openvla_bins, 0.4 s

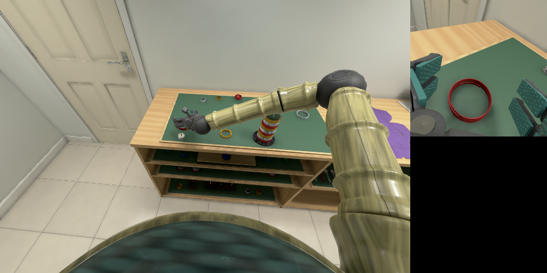R -123 -108 904, -48 -25 84, 84 -40 36, 104. Base. Camera 687, 0 -67 -74

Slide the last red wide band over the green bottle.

121 134 153 128 128 128 238 128 128 128
